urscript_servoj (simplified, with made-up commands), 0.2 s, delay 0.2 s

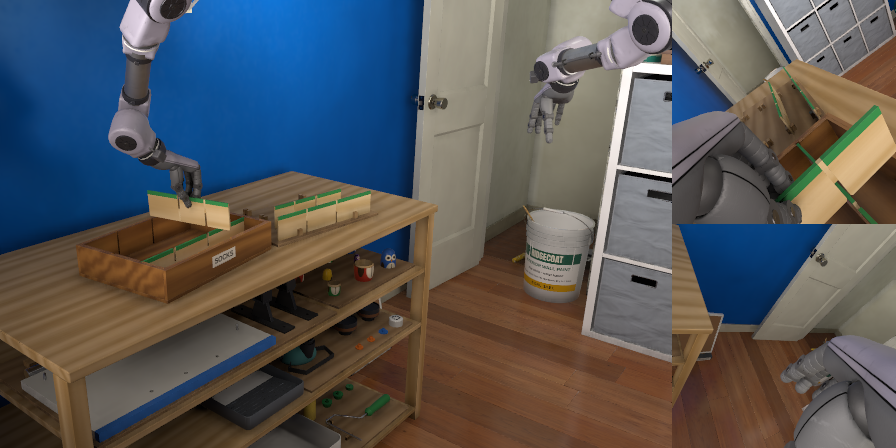R joints -55 30 133 -1 -41 31, 220 -340 1048, 0 0 -100, 100 0 0, 96, tips 15 -12 123, 26 105 124, 5 106 125, -16 106 122, -40 102 103. L joints -44 55 70 143 -47 -122, 96 505 901, 5 -13 -99, -73 67 -13, 0, tips 15 -41 123, 21 -55 126, 5 -52 124, -11 -49 121, -29 -49 110. Torso joints 786. Base. Camera -1400 209 1377, 94 -3 -33, -2 -100 2
right: servoj([-0.9541, 0.5216, 2.3186, -0.0219, -0.7228, 0.5379])
right: rq_move(0)
right: set_thumb([0.015, -0.012, 0.123])
right: set_index([0.026, 0.105, 0.124])
right: set_middle([0.005, 0.106, 0.125])
right: set_ring([-0.016, 0.106, 0.122])
right: set_little([-0.040, 0.102, 0.103])
left: servoj([-0.7719, 0.9549, 1.2294, 2.4962, -0.8119, -2.1303])
left: rq_move(255)
left: set_thumb([0.015, -0.041, 0.123])
left: set_index([0.021, -0.055, 0.126])
left: set_middle([0.005, -0.052, 0.124])
left: set_ring([-0.011, -0.049, 0.121])
left: set_little([-0.029, -0.049, 0.110])
set_torso([0.786])
set_base([0.000, 0.000, 0.0000])

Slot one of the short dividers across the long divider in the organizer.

left: servoj([-0.7543, 0.9421, 1.2217, 2.4449, -0.8272, -2.1044])
left: set_thumb([0.020, -0.076, 0.104])
left: set_index([0.019, -0.030, 0.113])
left: set_middle([0.005, -0.044, 0.119])
left: set_ring([-0.011, -0.045, 0.119])
left: set_little([-0.029, -0.050, 0.110])
